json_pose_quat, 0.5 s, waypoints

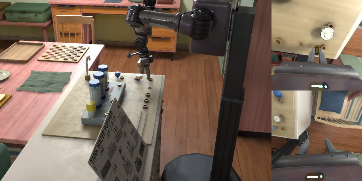R 469 -336 226, 0 0 -100, 42 -91 0, 55. L 388 -58 67, -20 -6 -98, 27 -96 0, 13. Base. Camera -101 1613 922, 28 -83 -49, -95 -32 0
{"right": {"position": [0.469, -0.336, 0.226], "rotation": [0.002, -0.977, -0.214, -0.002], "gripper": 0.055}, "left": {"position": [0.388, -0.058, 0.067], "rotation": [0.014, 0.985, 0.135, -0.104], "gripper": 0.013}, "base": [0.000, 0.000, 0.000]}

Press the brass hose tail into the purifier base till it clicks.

{"right": {"position": [0.469, -0.335, 0.227]}, "left": {"position": [0.412, 0.111, 0.114], "rotation": [0.024, 0.969, 0.226, -0.096], "gripper": 0.000}}
